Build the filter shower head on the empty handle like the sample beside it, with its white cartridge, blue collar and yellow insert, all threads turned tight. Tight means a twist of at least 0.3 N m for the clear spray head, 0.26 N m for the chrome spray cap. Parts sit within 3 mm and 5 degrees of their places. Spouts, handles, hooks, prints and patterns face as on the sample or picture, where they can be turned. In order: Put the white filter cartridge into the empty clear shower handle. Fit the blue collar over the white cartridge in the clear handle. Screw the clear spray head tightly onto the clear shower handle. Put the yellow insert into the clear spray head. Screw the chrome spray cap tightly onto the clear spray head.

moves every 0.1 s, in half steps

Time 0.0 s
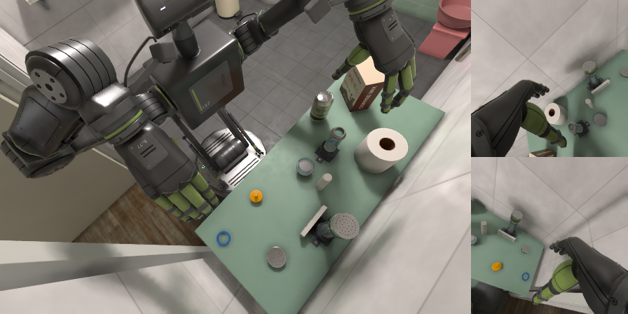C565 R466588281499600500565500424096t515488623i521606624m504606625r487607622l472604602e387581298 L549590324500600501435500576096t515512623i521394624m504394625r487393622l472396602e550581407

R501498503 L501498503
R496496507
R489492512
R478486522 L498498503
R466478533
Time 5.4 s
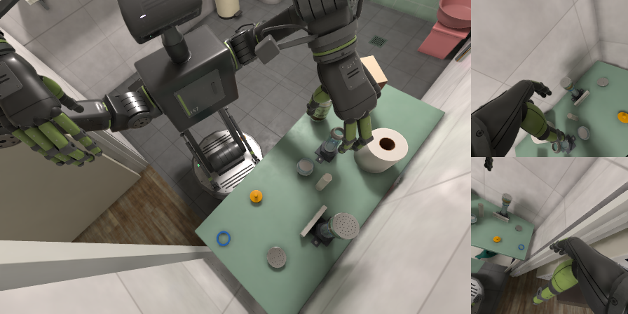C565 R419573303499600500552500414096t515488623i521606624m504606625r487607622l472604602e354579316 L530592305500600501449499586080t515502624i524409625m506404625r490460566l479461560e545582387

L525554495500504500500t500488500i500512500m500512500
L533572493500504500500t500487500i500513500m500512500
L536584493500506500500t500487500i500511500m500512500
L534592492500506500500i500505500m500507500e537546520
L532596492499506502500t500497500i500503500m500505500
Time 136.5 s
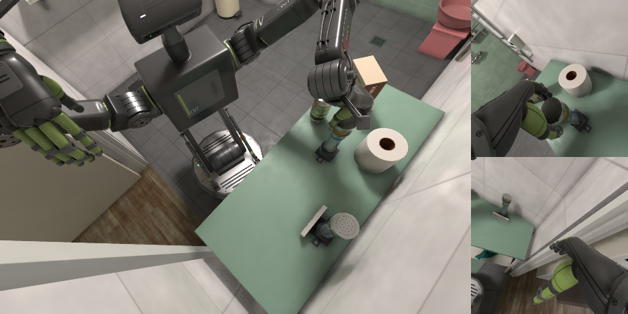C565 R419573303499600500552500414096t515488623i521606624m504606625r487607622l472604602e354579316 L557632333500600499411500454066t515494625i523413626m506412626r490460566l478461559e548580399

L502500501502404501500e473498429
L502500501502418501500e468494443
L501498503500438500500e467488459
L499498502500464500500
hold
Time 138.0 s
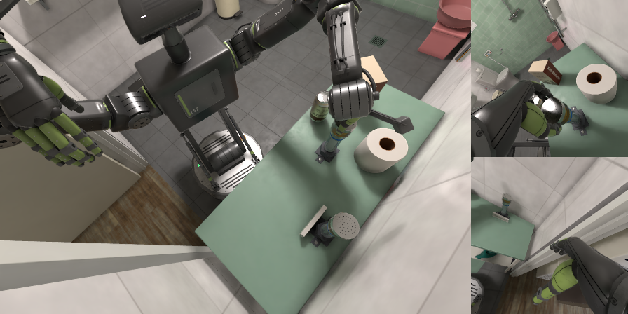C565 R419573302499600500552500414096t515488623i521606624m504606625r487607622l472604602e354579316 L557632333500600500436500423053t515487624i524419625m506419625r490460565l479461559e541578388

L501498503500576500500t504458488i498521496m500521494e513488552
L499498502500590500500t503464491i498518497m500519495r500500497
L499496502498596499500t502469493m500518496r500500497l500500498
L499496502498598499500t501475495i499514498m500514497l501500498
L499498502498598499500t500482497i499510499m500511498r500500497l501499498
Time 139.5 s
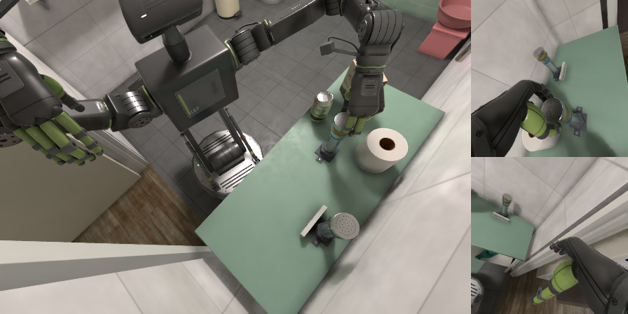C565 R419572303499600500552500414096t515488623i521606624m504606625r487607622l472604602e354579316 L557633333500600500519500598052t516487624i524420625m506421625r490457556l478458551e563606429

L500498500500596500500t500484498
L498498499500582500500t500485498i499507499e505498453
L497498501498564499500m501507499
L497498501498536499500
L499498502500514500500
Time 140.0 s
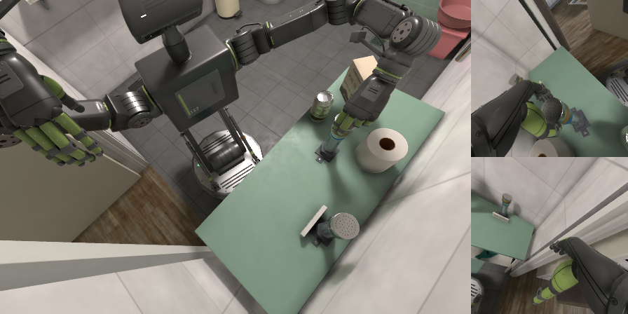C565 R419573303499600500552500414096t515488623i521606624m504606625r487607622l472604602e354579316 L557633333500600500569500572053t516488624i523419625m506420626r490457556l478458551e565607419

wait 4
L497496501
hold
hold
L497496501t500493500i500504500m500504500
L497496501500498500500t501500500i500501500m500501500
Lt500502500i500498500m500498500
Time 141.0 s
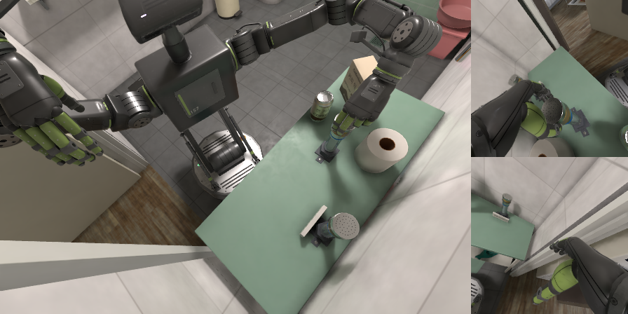C565 R419572303499600500552500414096t515488623i521606624m504606625r487607622l472604602e354579316 L557633333500600500569500573055t516489624i524419625m506420626r490457556l478458551e565607418

L499498502500494500500t500504500i500496500m500496500
L499498502500476500500t499505500i500493500m500492500r500501502l500501501
L499498502500454500500i500495500m500494499r500500504l501502505
L499498502500430500500t500502500m500497499r500502506l500502503e494496544
L497498501500412500500r500501503l501502506
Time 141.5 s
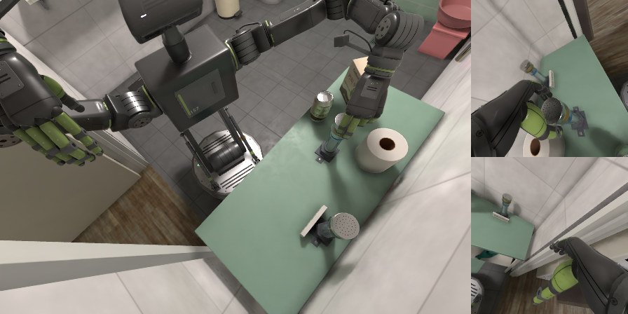C565 R419572303499600500552500414096t515488623i521606624m504606625r487607622l472604602e354579316 L557633333500600501534499594066t515494624i524413625m506413625r490458561l478460554e564607425

L497496501500404500500r500500502
L497496501499402502500i500501500r500500502l501501504e487478523
L497498498499400502500
L497498498500400500500r500500502
L498498499500400500500r500500502l500500501e481442468
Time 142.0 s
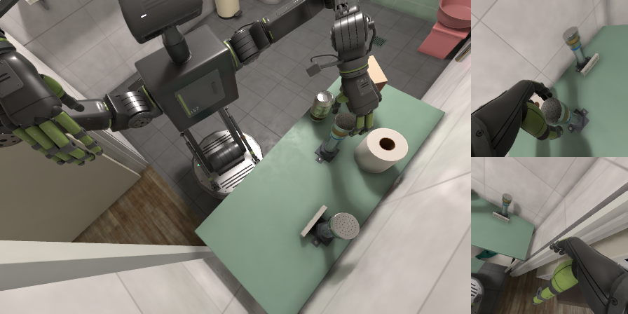C565 R419572303499600500552500414096t515488623i521606624m504606625r487607622l472604602e354579316 L557633333500600500446500584066t515494624i524413625m506413625r490459564l479461559e561600429

L499498497500400500500e480442451
L499498497500402500500
L499500497501402503500r500501501
L500498500501400503500
L500500500502400501500e460452416
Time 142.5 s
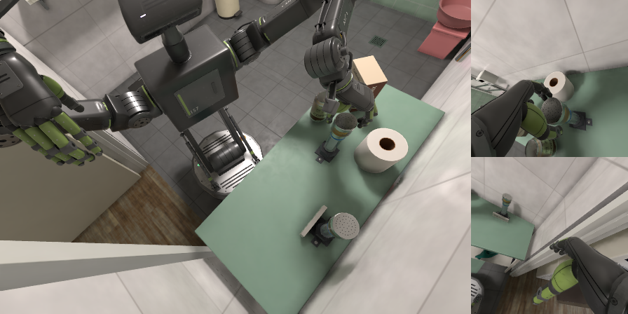C565 R419572303499600500552500414096t515488623i521606624m504606625r487607622l472604602e354579316 L557632333499600500400499508066t515494624i524413625m506413625r490460566l478461560e554586412

L498500499500402500500
L500500500500402500500e460474420
L502500501502400501500
L502498501502404501500
L500500500500418500500e472494445
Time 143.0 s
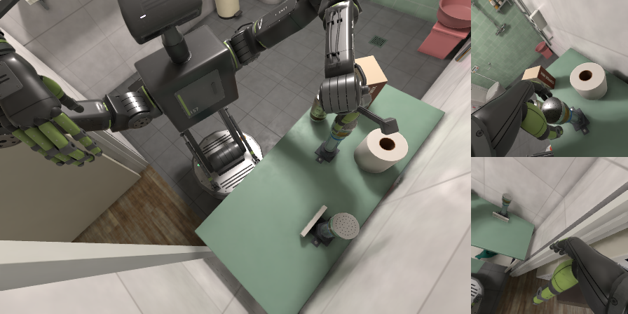C565 R419573303499600500552500414096t515488623i521606624m504606625r487607622l472604602e354579316 L557632333500600500432500427066t515494624i524413625m506413625r490460566l478461560e545581391

L501500503500436500500e466484461
L501496503500464500500
hold
hold
hold
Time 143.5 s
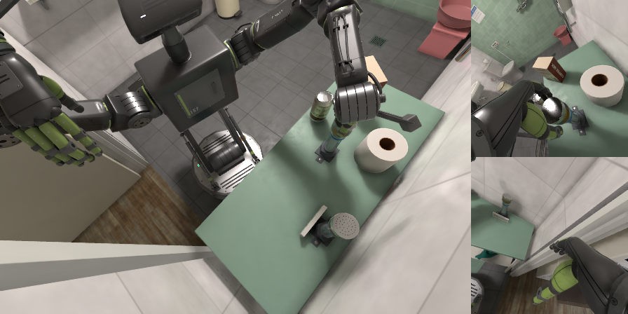C565 R419573303499600500552500414096t515488623i521606624m504606625r487607622l472604602e354579316 L557632333500600500450500413066t515494624i524413625m506413625r490460566l478461560e541579386

hold
hold
L501500503
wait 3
Lt500495500i500505500m500505500
hold
L501498503500502500500t500495500i500505500m500505500
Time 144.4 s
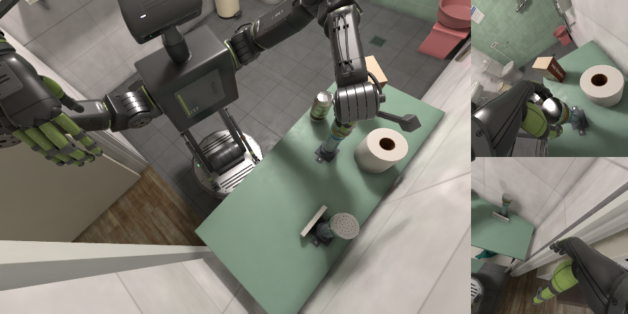C565 R419573303499600500552500414096t515488623i521606624m504606625r487607622l472604602e354579316 L557632333500600500450500414059t516491624i524417625m506416625r490460566l478461560e541579386

Lt499495500i500504500m500505500
L500498500500502500500t499500500i500501500m500500501
L500498500500506500500t500484499i499507500m500507499r500500499l501499499
L499500502500530500500t502468494i499515498m500514497r500500497l501500497
L501500503498556499500t504458488i498521496m499520494
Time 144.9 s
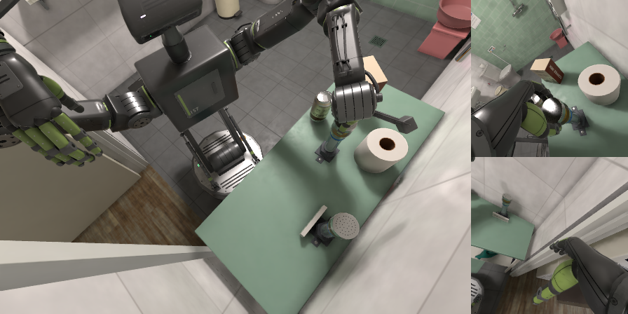C565 R419573302499600500552500414096t515488623i521606624m504606625r487607622l472604602e354579316 L557633333500600500441500419053t515487625i524419626m506419625r490460565l479461559e541578387

L501498503498578499500t503463490i498520497m499518495r500500497l501500497e513488552
L499498502500590500500t502467492i498519497m500519495r500500497l501499497
L499498502500596500500t501474495i499515498m501514497
L499498502497596501500t500482497i499512499m501511498r500500497l500500498e535516581
L499498502497596501500t500487498i499509499m500508499r500499497l500500498e546540582
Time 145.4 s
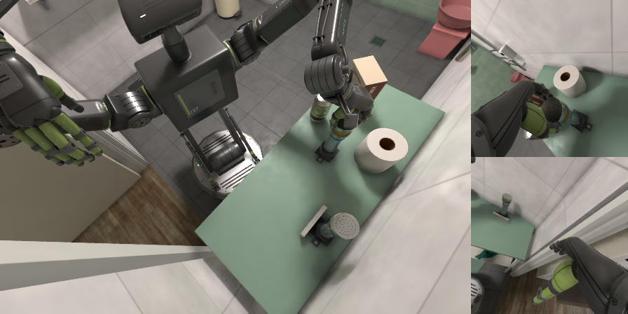C565 R419573303499600500552500414096t515488623i521606624m504606625r487607622l472604602e354579316 L557633333500600500401500487052t516486625i524419626m506419625r490460560l479460554e548579405

L499498502500596500500t500490499i499507499m500506499l500500498
L502498501500596500500t500492499i499505499m500505499r500499498l500499498
L502496501498598499500t500493499
L501498503498598499500t500488499i499506500m501506499r500499499l500499499
L499498502498596499500t501482498i499509500m500508499
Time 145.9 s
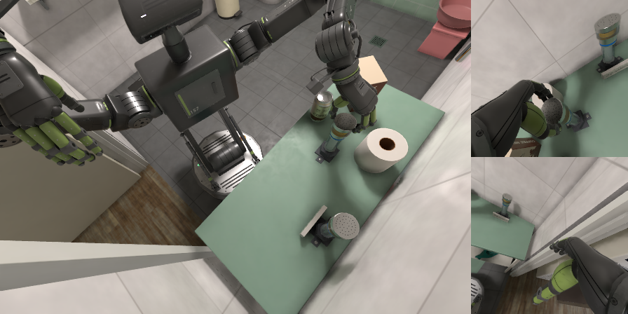C565 R419572303499600500552500414096t515488623i521606624m504606625r487607622l472604602e354579316 L557633333500600500429500570054t515488624i524420625m506420625r490459557l478459552e560596425

L499498502500596500500t501477497i499512499m500511498r500499499l500499499e517550540
L502498501501596498500t501477496
L502498501499596497500t501479497i499511498r499499499
L500498500498598499500t501481497i499510498m500509498
L500498500500598500500t500484498i499509499m500508498
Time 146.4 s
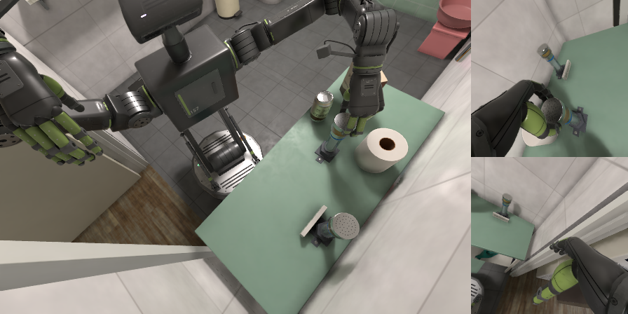C565 R419572303499600500552500414096t515488623i521606624m504606625r487607622l472604602e354579316 L557633333500600500510500599052t516487624i524420625m506420625r490457556l478458551e564607429

L500498500500594500500t500485498i499508499e507502457
L497498501498582499500t500486498
L497498501498564499500m501507498
L497498501500538500500t500485498m501507499
Lt501483498
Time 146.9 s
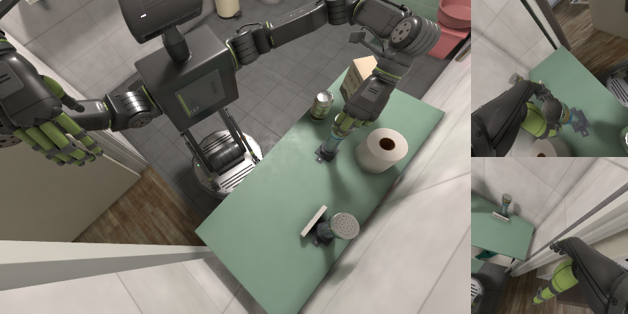C565 R419573303499600500552500414096t515488623i521606624m504606625r487607622l472604602e354579316 L557633333499600500569500573053t515488624i524420625m506420625r489457556l478458551e565607418

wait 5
L497496501
hold
hold
Lt500492499i499504499m500504499
Lt499500500i500501500m500501500
L499496502498498499500t500502500i500498500m500498500
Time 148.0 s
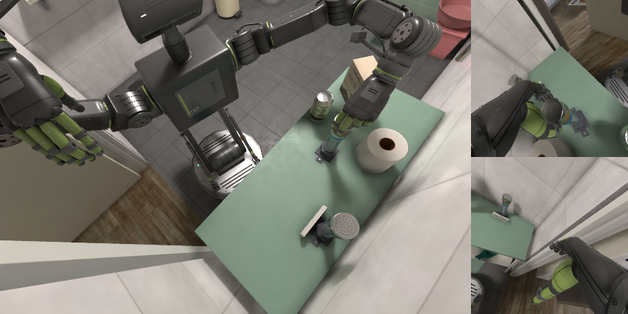C565 R419572303499600500552500414096t515488623i521606624m504606625r487607622l472604602e354579316 L557633333500600500569500572055t515489624i524419625m506419625r489457556l478458551e565607418

L499496502498494499500t500504500i500496500m500496500
L499496502500476500500t500505500i500493500m500493500r500501502l500501501
L500498500502454501500r500501504l501503503e496496531
L499498502500430500500t500502500i500497500m500497500l501502505
L497498501500412500500r500501506l501501503
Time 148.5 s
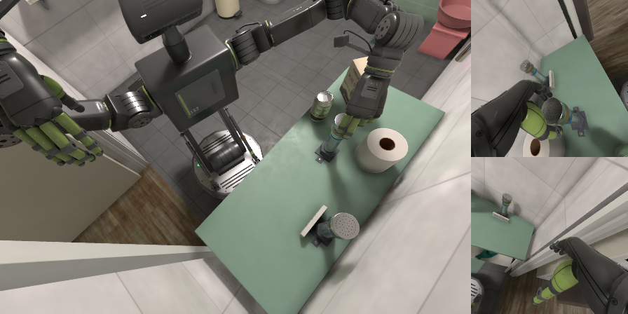C565 R419573303499600500552500414096t515488623i521606624m504606625r487607622l472604602e354579316 L557633333500600500534500594066t515494624i524413625m506412625r490458560l478461555e564607425

L497498501500404500500l500500502e489486538
L497498501500402500500r500501504l500500502
L497496498499402502500r500501503
L497498498499402502500r500500502l501500502e486456486
L498498499500400500500l501500502
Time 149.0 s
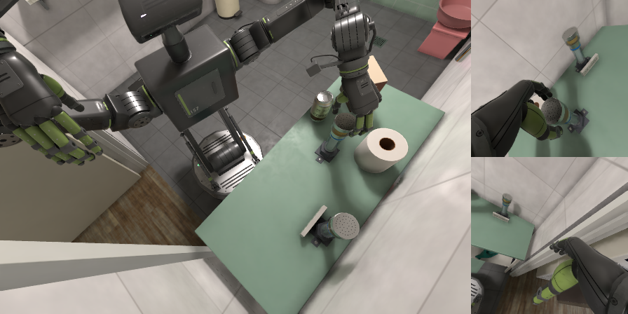C565 R419572303499600500552500414096t515488623i521606624m504606625r487607622l472604602e354579316 L557633333500600500447500585066t515494624i524413625m506412625r490460565l478461557e561600429

L498498499500400500500r500500501
L499500497501400503500l500500502e480450433
L499498497501402503500
L501498498502402501500
L500500500502400501500e459452417
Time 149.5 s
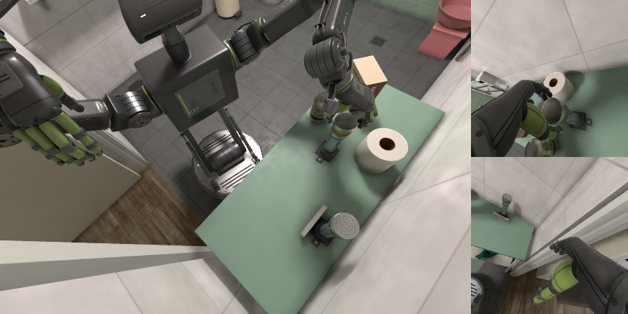C565 R419572303499600500552500414096t515488623i521606624m504606625r487607622l472604602e354579316 L557632333500600500400500509066t515494624i524413625m506412625r490460566l478461560e555587412

L498500499502400501500e454454418
L500498500500402500500
L500500500500402500500
L501502503502404501500e472498431
L501500503502418501500e470494444
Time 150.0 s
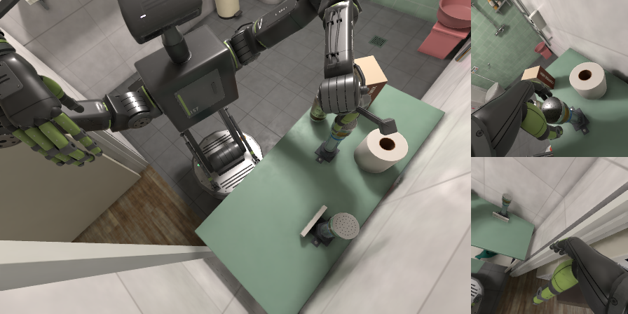C565 R419573302499600500552500414096t515488623i521606624m504606625r487607622l472604602e354579316 L557633333500600500431500427066t515494624i524413625m506412625r490460566l478461560e545580391

L502498501500438500500e469488460
L501498503500466500500
L501498503500488500500
L501498503
hold
hold
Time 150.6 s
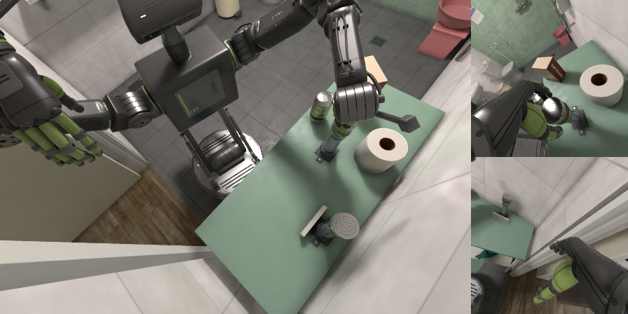C565 R419573303499600500552500414096t515488623i521606624m504606625r487607622l472604602e354579316 L557633333500600500449500414066t515494624i524413625m506412625r490460566l478461560e541579386

hold
L501500503
hold
hold
L502498501
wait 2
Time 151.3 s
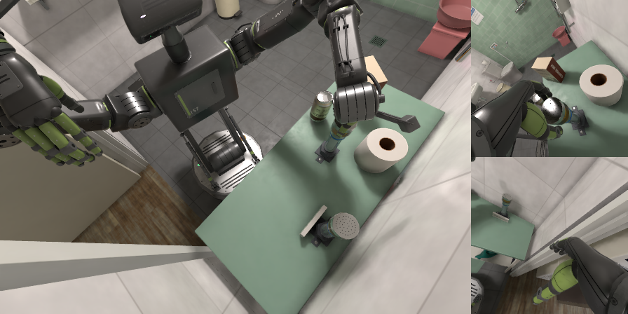C565 R419573303499600500552500414096t515488623i521606624m504606625r487607622l472604602e354579316 L557633333500600500449500414066t515494624i524413625m506412625r490460566l478461560e541579386

Lt500489500i500506500m500511500
hold
L501500503500502500500t500495500m500505500
Lt500502500i500505500m500498499
L501498503500502500500t500494500i499503500m500505499
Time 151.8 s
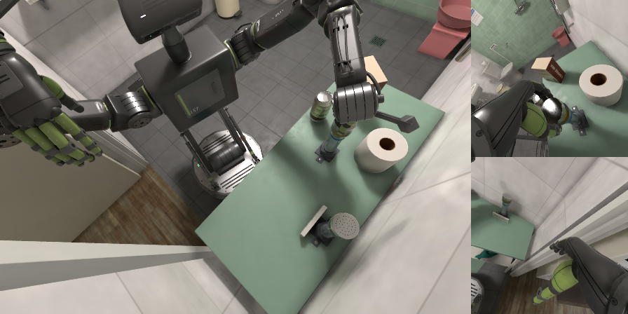C565 R419573303499600500552500414096t515488623i521606624m504606625r487607622l472604602e354579316 L557633333500600500448500415056t515490624i524419625m506418625r490460566l478461560e541579386

L499498502500506500500t501476496i499511499m500513497r500500497l501500498
L499498502500530500500t503460490i498517497m499520495
L499498502498556499500t503457487i498521496m499521494r500500497l501499497
L499498502498576499500t503457487i498523496m499523493r500500497l501499497e513490552
L499496502500590500500t503458487r500500497
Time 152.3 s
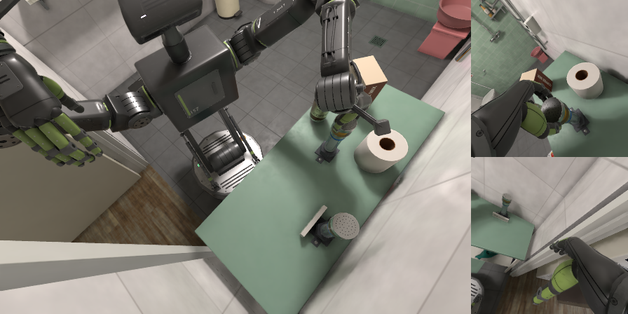C565 R419573302499600500552500414096t515488623i521606624m504606625r487607622l472604602e354579316 L557633333500600500416500446051t516486624i523420625m505420625r490460562l479460556e543578393

L499496502500594500500t502462489i499521496m500521494r500500497l500500498
L501496503497594501500t501467492i499517498m501518496r500500497l500500498e535516581
L499496502497596501500t500474495i499513499m501514497l500500498e548540580
L499496502500596500500t500479497i499511499m500512498r500499497l500499498
L502498501500594500500t500483498i499509499m500511498l500499498
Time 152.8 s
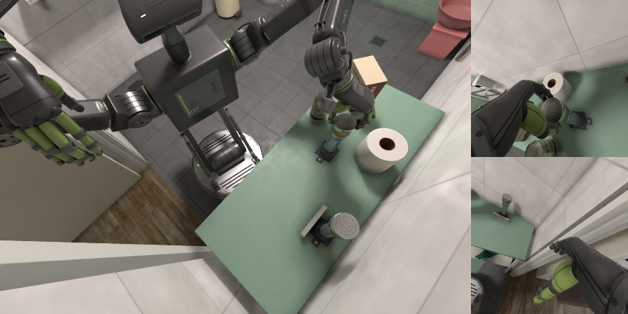C565 R419572303499600500552500414096t515488623i521606624m504606625r487607622l472604602e354579316 L557633333500600500405499532052t515487625i524420626m506420626r490460558l478460553e554585413

L501498503498592499500t500486498i499507499m500509498r500499498l500499498
L499498502498578499500t500484498r500499498
L499496502498558499500t501477496i499510499m500512497l500499499
L500496500500532500500t502467492i499516497m500517495r500498499
L498496499500512500500t501463490i499518497m500519494
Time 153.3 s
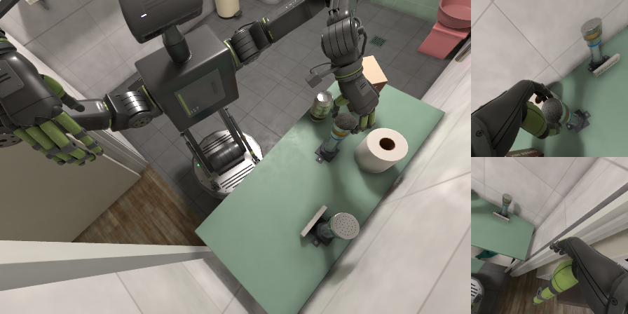C565 R419572303499600500552500414096t515488623i521606624m504606625r487607622l472604602e354579316 L558633333500600500434500575052t516487624i524420625m506421625r490458556l478458551e560598426

Lt501463490
Lt501464491m499518495
L497496501500504500500t500468493i498516498m499516496
L497496501500524500500t500472494i498514498m500515496e501508513
L499496502500546500500t499476495i499512498m501512497
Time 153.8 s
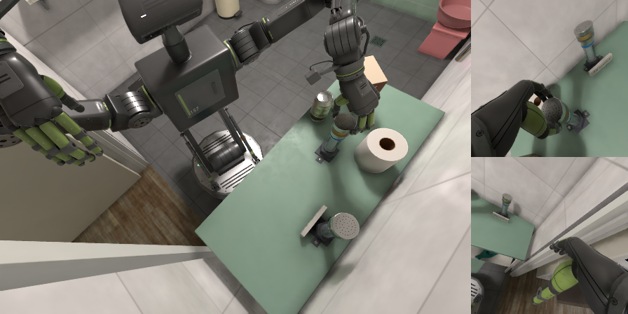C565 R419573303499600500552500414096t515488623i521606624m504606625r487607622l472604602e354579316 L557633333500600500444500583052t516487625i523420625m506421625r490457556l478458551e561598427

L499496502498552499500t498479497i500510499m501511498
L500496500498548499500t497481497m500510498
L497496501500548500500t497480497
L497496501500548500500t497477496i499511499m500511497
L497496501498534499500t495472494i499514498m501513496
